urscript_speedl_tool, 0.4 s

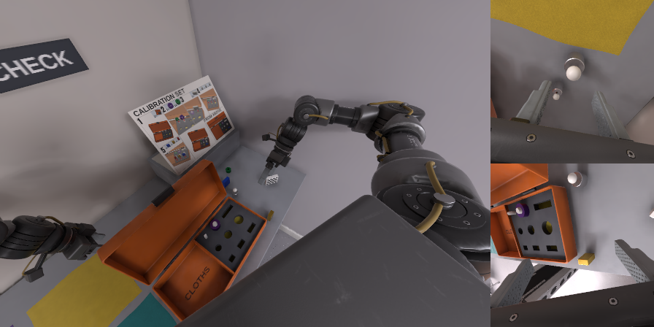R 87 526 403, -40 85 -35, 43 51 74, 110. L -474 589 171, 15 97 21, -83 0 56, 56. Base. Head -30 48. Camera 706, 0 74 67, 100 0 0

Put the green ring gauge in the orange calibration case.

speedl(in_tool([0.122, -0.019, 0.047, -0.44, -0.29, -0.28]), a=5) # right
rq_move(0) # right
speedl(in_tool([0.000, 0.001, 0.000, 0.00, 0.00, 0.00]), a=5) # left
rq_move(125) # left
set_base([0.000, 0.000, 0.000])
set_head([0.00, 0.00])
